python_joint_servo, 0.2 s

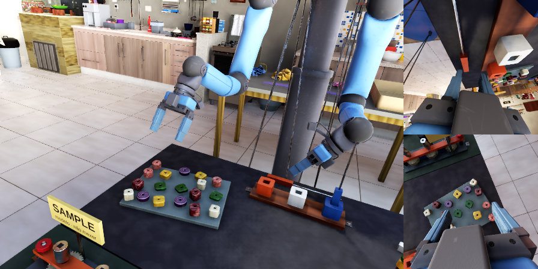R joints 0 17 99 0 -81 0, 651 -215 188, 58 0 -82, 0 -100 0, 94. L joints 11 -13 111 38 -91 77, 395 135 75, 21 -59 -78, 96 -1 26, 40. Torso joints 698. Base. Camera 1190 279 536, -75 -50 -43, -58 81 6
right.servo_j([0.000, 0.293, 1.729, 0.003, -1.407, 0.002])
right.gripper.move(0.094)
left.servo_j([0.184, -0.229, 1.944, 0.664, -1.589, 1.344])
left.gripper.move(0.040)
torso.move(0.698)
base.move(0.000, 0.000, 0.000)

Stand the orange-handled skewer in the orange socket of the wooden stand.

left.servo_j([0.182, -0.206, 1.898, 0.725, -1.616, 1.471])
